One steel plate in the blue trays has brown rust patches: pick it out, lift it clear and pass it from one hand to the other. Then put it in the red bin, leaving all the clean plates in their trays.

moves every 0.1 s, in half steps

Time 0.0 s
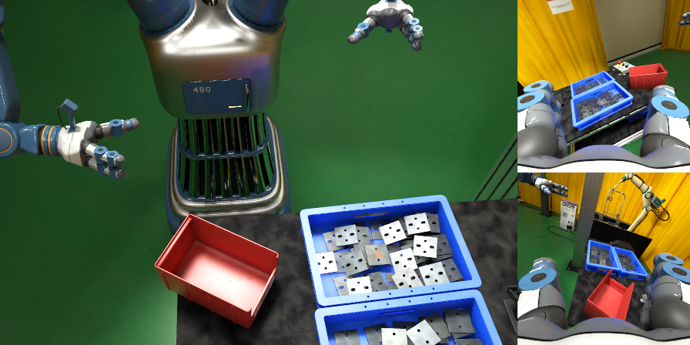C554 R433679397600507501503473404115t500428616i515570617m485570617e371626456 L573675475476507403405518525115t500572616i515429617m485429617e572595528

hold
R500504500 L500504500
R500518500e500518500 L500518500e500518500
R500534500e500534500 L500534500e498534499
R499546502e500546500 L500546500e502546501
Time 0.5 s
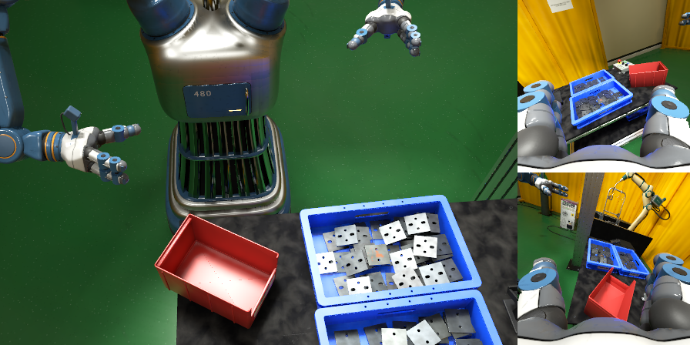C554 R433684397600507501503473404115t500428616i515570617m485570617e371630456 L573681475476507403405518525115t500572616i515429617m485429617e573599528

R499550502e500548497 L500552500e507550500
R500548500e498548499 L502548501e504548501
R501542498e500544500 L500542500e500542500
R500540500e500540500 L499538502e498540499
R499534502e502536501 L499534502e496536499
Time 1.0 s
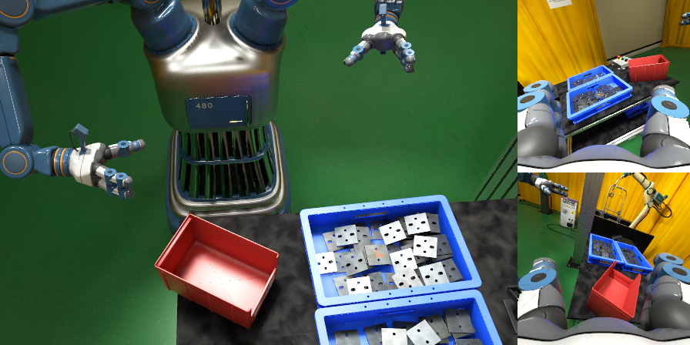C554 R433697397600507501503473404115t500428616i515570617m485570617e371642456 L573693475476507403405518525115t500572616i515429617m485429617e574612528

R500522500e500526503 L500524500e490524500
hold
hold
hold
hold
